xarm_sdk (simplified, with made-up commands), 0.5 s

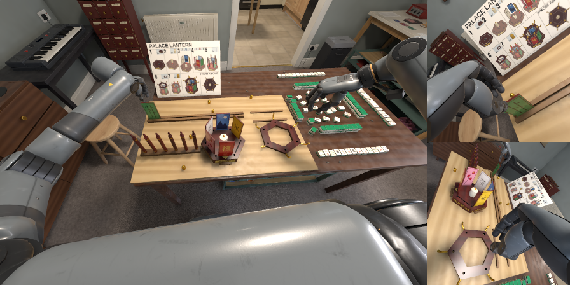R 452 -442 267, 1 0 -100, 57 82 1, 11, tips 17 33 123, 25 60 125, 6 60 124, -13 40 67. L 719 243 179, 0 -1 -100, -100 7 0, 17, tips 17 -30 124, 25 -64 125, 6 -63 125, -13 -40 67. Base. Head -8 58. Camera 119 -10 646, 53 -8 -84, -14 -99 0
right.set_servo_cartesian([452.4, -442.4, 267.0, 179.5, 0.7, 145.5])
right.set_gripper_position(96)
right.move_thumb(16.7, 33.0, 123.5)
right.move_index(24.7, 60.4, 125.1)
right.move_middle(5.6, 60.2, 124.2)
right.move_ring(-13.1, 40.0, 66.8)
left.set_servo_cartesian([719.0, 243.4, 178.9, -179.8, -0.5, -94.2])
left.set_gripper_position(151)
left.move_thumb(17.1, -29.8, 123.7)
left.move_index(25.0, -63.5, 124.8)
left.move_middle(5.6, -63.1, 125.1)
left.move_ring(-13.1, -40.0, 66.5)
base.move(0.0, 0.0, 0.0)
head.move(-8.3, 57.6)

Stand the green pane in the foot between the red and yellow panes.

right.set_servo_cartesian([452.0, -442.6, 267.2, 179.5, 0.7, 145.5])
right.set_gripper_position(92)
right.move_thumb(16.8, 33.1, 123.5)
right.move_index(24.3, 59.8, 125.0)
right.move_middle(5.6, 59.6, 124.2)
right.move_ring(-13.2, 39.8, 66.9)
left.set_servo_cartesian([719.1, 241.9, 166.9, -179.5, 0.0, -93.9])
left.move_thumb(17.1, -30.3, 123.7)
left.move_index(24.7, -63.1, 124.8)
left.move_middle(5.6, -63.2, 125.0)
left.move_ring(-13.2, -40.4, 66.3)
